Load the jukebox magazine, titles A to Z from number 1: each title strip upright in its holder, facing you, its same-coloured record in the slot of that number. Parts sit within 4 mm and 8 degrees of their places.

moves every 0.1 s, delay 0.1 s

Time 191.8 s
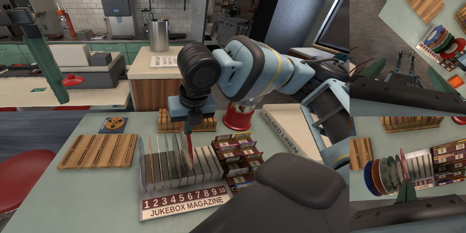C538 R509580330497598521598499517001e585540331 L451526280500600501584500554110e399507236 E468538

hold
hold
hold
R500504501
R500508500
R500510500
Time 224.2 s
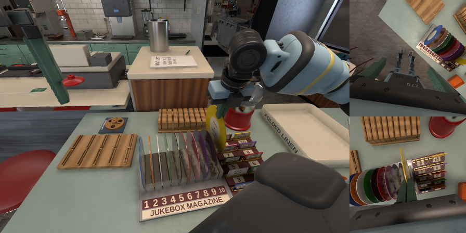C538 R536576344497598521599500517001e611543316 L451526280500600501584500554110e399507236 E468538

R502513487
R500509496
hold
hold
R500500500
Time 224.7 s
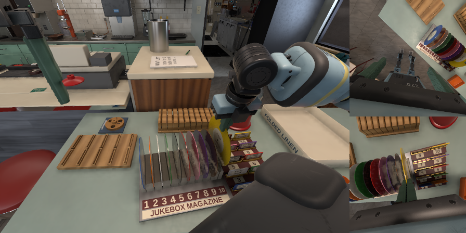C538 R538581335497598521599500517001e614545314 L451526280500600501584500554110e399507236 E468538

hold
hold
R500504501
R500508501
R500511501
R500512501
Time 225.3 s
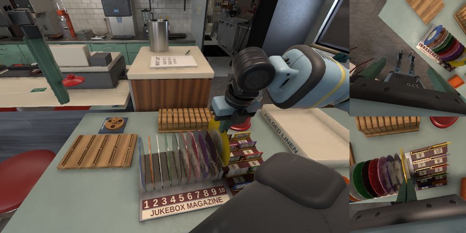C538 R538583335497598520599500517001e615545314 L451526280500600501584500554110e399507236 E468538

R500515500
R501518500
R501520500
R500520500
R500514500
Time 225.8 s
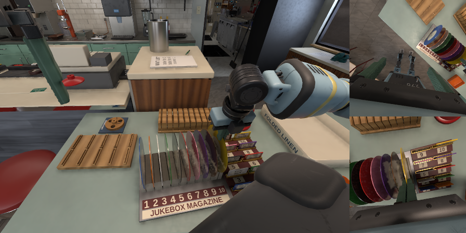C538 R538592335496598520599500517001e616547313 L451526280500600501584500554110e399507236 E468538

R500508500
hold
hold
R501501500
hold
R500501500500500500519
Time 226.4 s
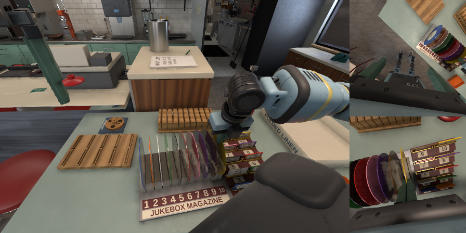C538 R538595335496598521599500517001e616548312 L451526280500600501584500554110e399507236 E468538

hold
hold
hold
hold
hold
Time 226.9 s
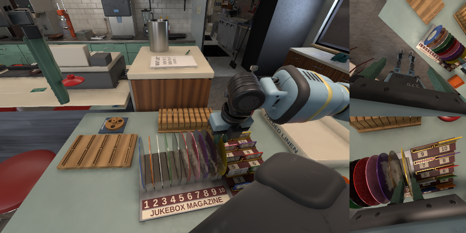C538 R538596335496598521599500517020e616548312 L451526280500600501584500554110e399507236 E468538

R500494500
R500487500
R500476500
R501467498e498490502
R502463493e499488501
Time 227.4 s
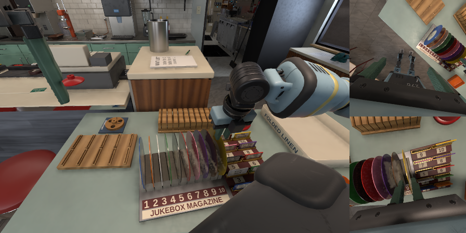C538 R538588335496598521599500517020e616547313 L451526280500600501584500554110e399507236 E468538

R503463487500500500540
R505467478
R506470472
R507474470
R507477471
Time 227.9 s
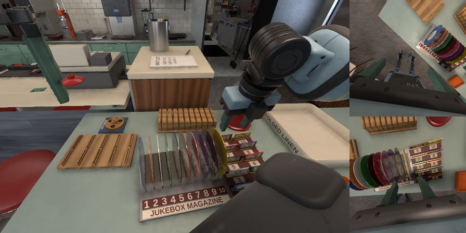C538 R541569324496598521599500517059e616541312 L451525280500600501584500554110e399507236 E468538

R506484478
R504490486
R501495494
R500499498
hold
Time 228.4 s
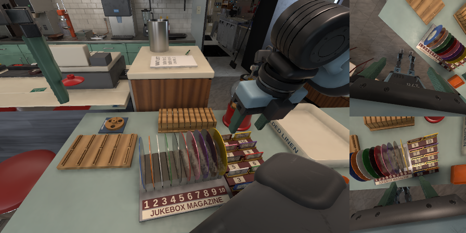C538 R543563315496598521599500517060e616539312 L451525280500600501584500554110e399507236 E468538

hold
hold
hold
hold
hold
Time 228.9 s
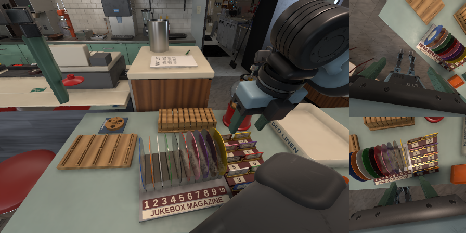C538 R543563315496598521599500517060e616539312 L451525280500600501584500554110e399507236 E468538

hold
hold
hold
hold
hold
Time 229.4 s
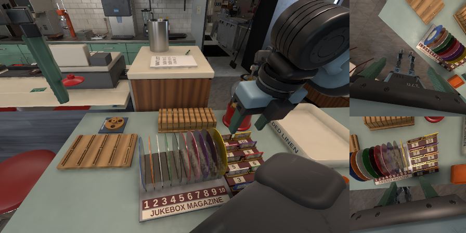C538 R543563315496598521599500517060e616539312 L451525280500600501584500554110e399507236 E468538

done
